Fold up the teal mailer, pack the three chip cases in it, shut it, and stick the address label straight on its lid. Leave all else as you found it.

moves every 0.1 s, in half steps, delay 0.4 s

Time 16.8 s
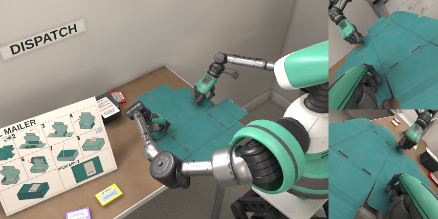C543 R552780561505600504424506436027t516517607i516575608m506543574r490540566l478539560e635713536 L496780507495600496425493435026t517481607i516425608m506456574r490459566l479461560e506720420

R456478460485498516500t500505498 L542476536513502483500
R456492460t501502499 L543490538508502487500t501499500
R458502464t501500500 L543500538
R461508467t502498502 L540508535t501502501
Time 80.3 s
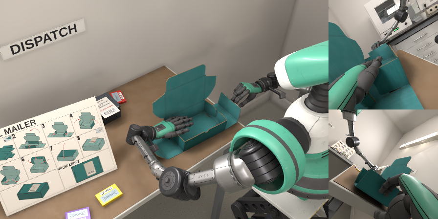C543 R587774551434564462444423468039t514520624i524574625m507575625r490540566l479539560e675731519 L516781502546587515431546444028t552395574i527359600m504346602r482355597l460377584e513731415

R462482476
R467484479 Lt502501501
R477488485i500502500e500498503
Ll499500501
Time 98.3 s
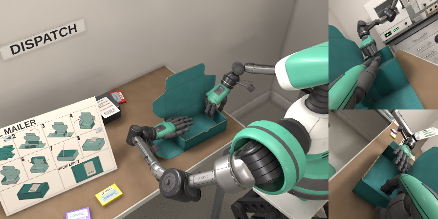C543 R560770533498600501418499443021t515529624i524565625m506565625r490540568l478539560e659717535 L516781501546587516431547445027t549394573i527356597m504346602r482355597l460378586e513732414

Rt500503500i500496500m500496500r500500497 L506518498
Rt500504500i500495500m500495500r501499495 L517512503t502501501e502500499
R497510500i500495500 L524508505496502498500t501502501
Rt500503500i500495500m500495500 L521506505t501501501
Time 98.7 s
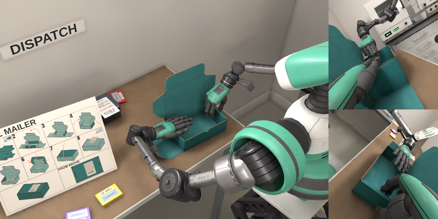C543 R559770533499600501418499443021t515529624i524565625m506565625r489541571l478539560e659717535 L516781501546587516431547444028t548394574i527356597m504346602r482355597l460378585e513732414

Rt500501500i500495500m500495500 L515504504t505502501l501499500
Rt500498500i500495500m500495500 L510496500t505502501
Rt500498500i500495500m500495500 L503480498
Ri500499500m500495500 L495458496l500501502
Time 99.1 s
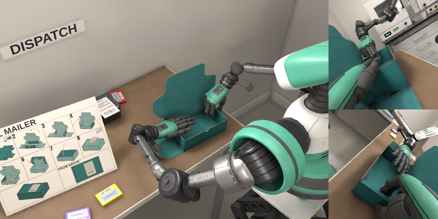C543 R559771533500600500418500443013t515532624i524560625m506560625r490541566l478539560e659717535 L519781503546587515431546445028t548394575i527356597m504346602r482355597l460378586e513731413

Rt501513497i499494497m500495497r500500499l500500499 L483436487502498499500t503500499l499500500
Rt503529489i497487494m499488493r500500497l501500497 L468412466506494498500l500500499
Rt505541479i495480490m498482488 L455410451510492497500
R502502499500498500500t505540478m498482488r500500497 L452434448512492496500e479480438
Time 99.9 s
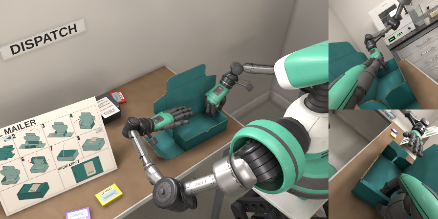C543 R559771533500600500418500443003t515535624i524553625m507553625r490540563l479539557e658717535 L513761496546586521434550444030t555396575i527356597m504346602r482355597l461379587e509728403

R504502502500492500500 L452490451510494497500t501500500
R506502501500490500500 L452498451510494497500
R507502502500490500500m499482488r500501498l500501498 L457514455510492497500
R507502502502488499500 L467536465509494498500t499500500
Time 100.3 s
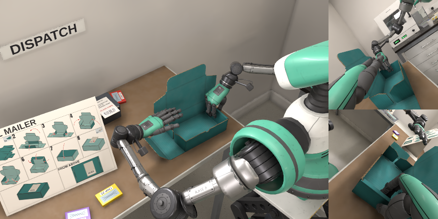C543 R559771533500600500421500439003t515535624i523553625m506553625r491540560l479539555e658717535 L503755486546583531438555445030t557397575i527356597m504346602r482355597l460379588e507726392

R507502502502488499500 L479544478e503504498
R504502502500492500500 L491528492
Rm499482489r500501499l500501499
L502500499500498500500
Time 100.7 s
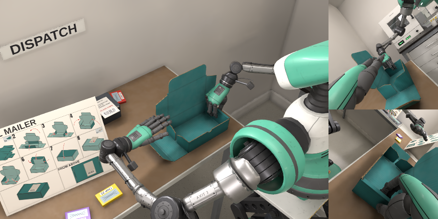C543 R560771533500600499425499434003t516535624i524553625m506552624r490540558l479540552e657717535 L493756476546579540441561446030t557397574i527356597m504346602r482355597l460379588e508725385

L502498499l500501501
Rr499502499l500501500 L500500500500500500500l500498497
hold
hold
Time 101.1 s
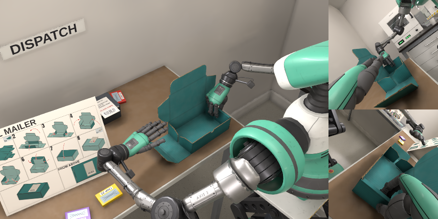C543 R561771534500600500428500431003t516535624i524553625m506552624r490541556l478541551e657717535 L491761474546579541442562447030t555396574i527356597m504346602r482355597l460379588e508726385

Lt501500500i500501501
Lt516514508i499508508m501505504r500505505l500501500
Lt523541526i499518517m502514512r502538522l501513509
Lt507571542i498527521m502530519r505585512l508553514
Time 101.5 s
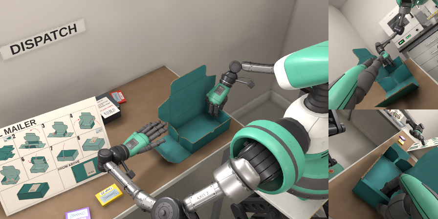C543 R561771534500600500428500431003t516535624i524553625m506552625r489543556l478542551e657717535 L491761474545579542442562447030t556396574i527356597m504346602r482355597l461380588e508726385

Lt467590544i498526518m502540518r508597471l516576488
Lt444580527m501530512r506567449l515565462
Lt452551509i499512506m500519504r503523456l514530458
Lt475526498l507505479
Lt490510497r500500495l502500493
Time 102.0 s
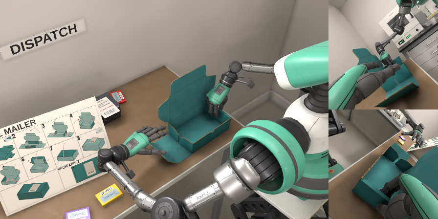C543 R561771534500600500428500431003t516535624i524553625m506552625r489543556l478542551e657717535 L491761474545579542442562447057t575445606i525377616m506367618r485416619l465412604e508726385

Lt492496500i500507502m500505500l501500497
L503502500t494494501m500506500
Rt504540478i494479489m498483490 L504504502t497492501m500506500
L505506504i500505500m500506500
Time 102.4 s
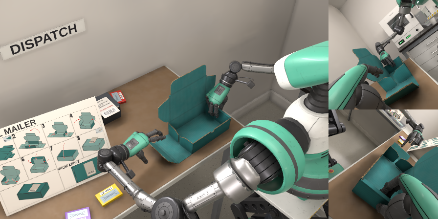C543 R561771534500600500428500431003t516535624i524553625m506552625r489543556l478542551e657717535 L491761474545579542442562447096t522510624i524393624m506393625r490460567l478462562e508726385

L505506504i500505500m500506500
L505506504m500506500
L504504502i500504499m500506500
L504504502i500504500m500506501
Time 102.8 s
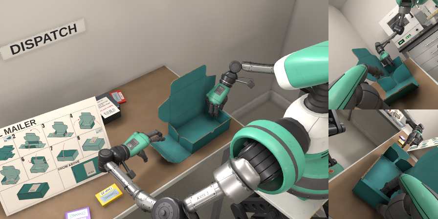C543 R561771534500600500428500431003t516535624i524553625m507552625r489543556l478542551e657717535 L492762474545579542442562447091t515505624i524399626m506400625r490460566l479461560e508726385

L504506505t499506499i500505500m500505501
L504506505i500506500m500505500
L505506504m500505500
L504506502i500505500m500505500
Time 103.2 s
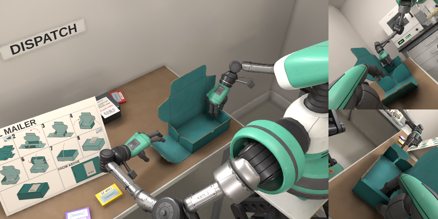C543 R561771534500600500428500431003t516535624i524553625m507552625r489543556l478542551e657717535 L493763475545579542442562447081t516502625i523406625m506407625r490460566l479461560e509726385

L504506502i500506500m500505500
L505504504i500506500m500505500
L505504504i500505500m500505500
L504506502i500505500m500505500
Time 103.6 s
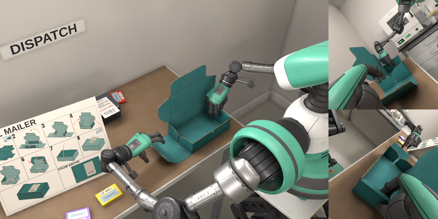C543 R561771534500600500428500431003t516535624i524553625m507552625r489543556l478542551e657717535 L494764476546579542442562447080t515508624i523412625m506413625r490460566l479461560e509727386

L504506502i500505500m500505500
L505506504i500505500m500505500
L505504504i500505500m500505500
L504504502i500505500m500505500
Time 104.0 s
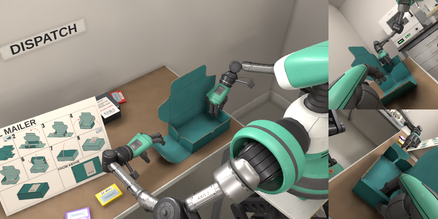C543 R561771534500600500428500431003t516535624i524553625m507552625r489543556l478542551e657717535 L494765476545579542442562447075t515508624i523418625m506419626r490460566l479461560e509728386

L505506504i500505500m500505500
L506510505i500504500m500505500
L508512507i500504500m500505500
L508514507i500504500m501506500
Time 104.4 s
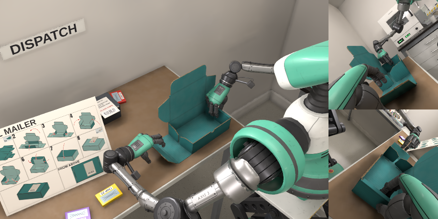C543 R561771534500600500428500431003t516535624i524553625m507552625r489543556l478542551e657717535 L495766477545579542442562447068t515508624i523425625m506425626r490460566l479461560e510728387

L509514508498500501500i500504500m501505500
L509512506i500504500m500506500
L509516506i500504500m500506500
R500502500 Li500504500m500506500
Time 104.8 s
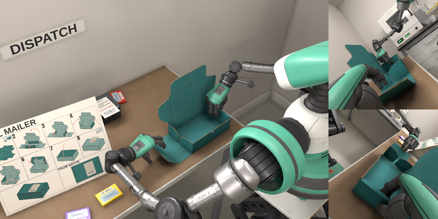C543 R561771534500600500428500431003t516535624i524553625m507552625r489543556l478542551e657717535 L497769478545579542442562447062t515508624i523430625m506432626r490460566l479461560e510729387

Li500504500m500506499
Li500505500m500506499
Li500505500m500506500
Li500505500
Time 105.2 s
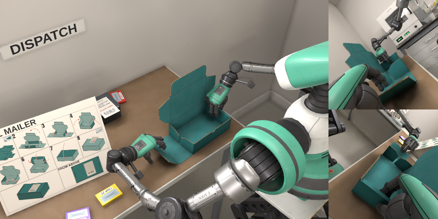C543 R561771533500600500428500431003t516535624i524553625m507552625r489543556l478542551e657717535 L497770479544580541441560446057t515509624i523435625m506439626r490460566l479461560e511729388

Li500505500m500505500
Li500505500m500503500
Li500505500
Li500505500
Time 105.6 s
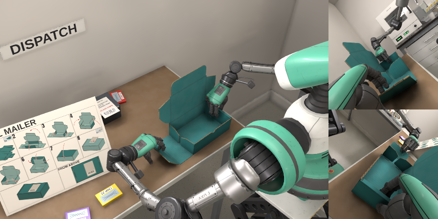C543 R561771533500600500428500431003t516535624i524553625m507552625r489543556l478542551e657717535 L497770479543581540441559445051t515509624i523441625m507446625r490460566l479461560e511729388

Lt500490502i499503498m499504498r500500499
Rt504540477m497484490 Lt500473503i498509495m499510494r500500498l500500498
Lt501456501i496515492m498517490r500500497l501500497
Lt502453496i496516492m498517489r500500497
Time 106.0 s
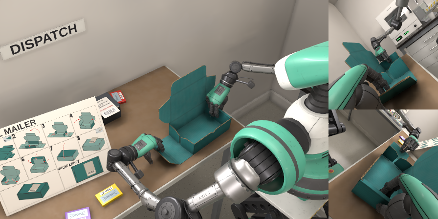C543 R561771533500600500428500431003t516535624i524553625m507552625r489543556l478542551e657717535 L497770479543581540441559445046t515509624i524446626m507449625r490460566l479461560e511729388

Li497510495m498511493r500500497l501499497
Lt504465482i496510496m498512493r500500497
Lr500500497l500500497
L501496502495500504500i496511495m498514492r500500497l500500498
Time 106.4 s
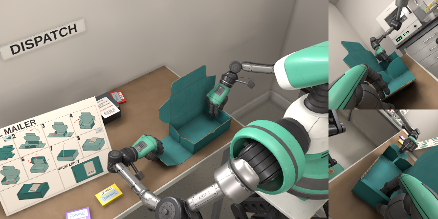C543 R561771533500600500428500431003t516535624i524553625m507553625r489543556l478542551e657717535 L498772479544580540441560446004t515479627i521459620m505461619r490460564l479461558e511730388

L506480505488500511500t503468485l500500498
L510464510481500521500m498511492r500499498l500499498
L512454513477498527500t504466485r500499498
L519452516474498529500
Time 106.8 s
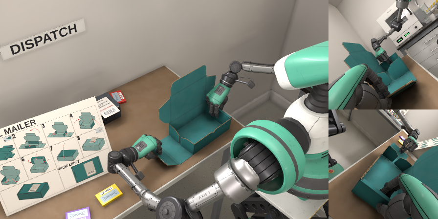C543 R561771533500600500428500431003t516535623i524553625m507553625r489543556l478542551e657717535 L498771480545579541442561447000t516474624i520463620m505461620r490460560l479461555e511730389

L525452521474500529500r500499499l500499499
L529454526474500529500e472464513
L532458531474500529500e475468526
L536464533476500528500i496509494r500499499l500499499
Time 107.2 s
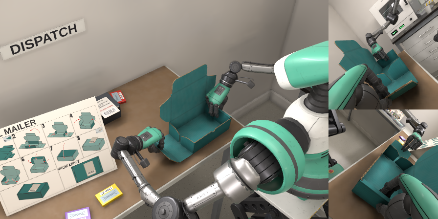C543 R561771533500600500428500431003t516535623i524553625m507553625r489543556l478542551e657717535 L501764482533590530434544439000t515475624i520464620m505463620r490460558l479460553e509726385

L540470535476500528500
Rt504541477m498485492 L542476534476498528500
L543480535476498528500t503466486i496510493m498511491r499498499
L542486536474500529500
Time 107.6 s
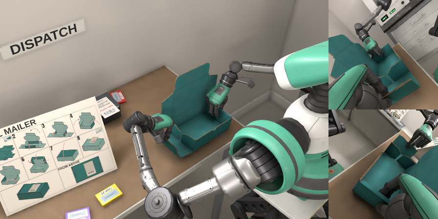C543 R561771534500600500428500431003t516534624i524553625m507552624r489543556l478542551e657717535 L506756486513599511427517434000t515475623i520463620m505463619r490459557l478459552e503719388

L540492535471500531500
L530498528476500528500
L516500515t503467487i495512493
L505500504498500504500
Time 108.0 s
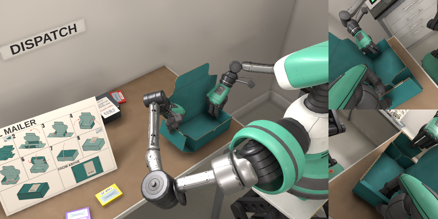C543 R561771533500600500428500431003t515535624i524553625m505552625r489543556l478542551e657717535 L514751493492599493427489433000t515475623i520462620m505462620r490457556l478458551e501716400

L499500498500500500500t503466486i495512492m498512490
hold
hold
L482502486514500485500t502473492i496509495m498509493
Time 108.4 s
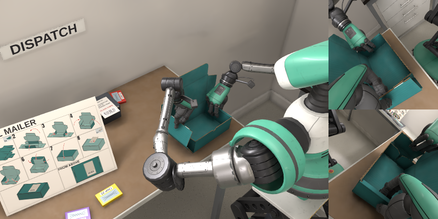C543 R561771534500600500428500431003t515535624i524553625m505552625r489543556l478542551e657717535 L518751497477595479430469436000t515475623i520463620m505462620r490457556l478458551e501714414

L462506468526500471500t501491498i499503498m499503498
L451510457531500468500t500501500i500499500m500499500
L451512457528500470500t500501499m500498500
L454510461523500473500t500501499i501498501m500498500
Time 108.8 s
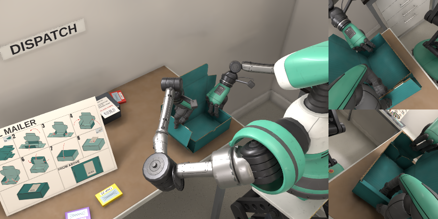C543 R561771534500600500428500431003t515535624i524553625m505553625r489543556l478542551e657717535 L518751497478595480429470436000t515475623i520463620m505462620r490457556l478458551e501714414

L458500466521500475500t500501500i501498501m500497500
L453478463526498471500t500504500i502490503m500493501r500501501l500501501
L446464453533496464500t500506501i504476505m501480504r500501502l500500503
L442484451538496457500t500509500i503476503m501476504r500502506l500501504
